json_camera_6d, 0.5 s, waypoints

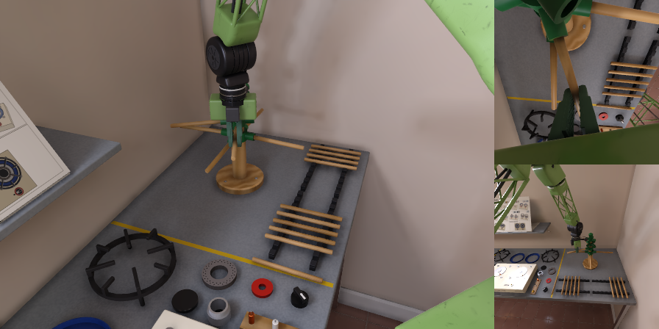R -30 -46 980, 2 84 54, 100 -1 -3, 10. Base. Camera 688, -3 -84 -54
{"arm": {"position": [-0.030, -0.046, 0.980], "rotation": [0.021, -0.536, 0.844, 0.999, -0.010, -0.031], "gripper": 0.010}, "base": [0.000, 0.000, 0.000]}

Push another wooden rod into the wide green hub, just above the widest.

{"arm": {"position": [-0.028, -0.053, 0.991], "rotation": [-0.003, -0.540, 0.842, 1.000, -0.019, -0.009], "gripper": 0.000}, "base": [0.000, 0.000, 0.000]}
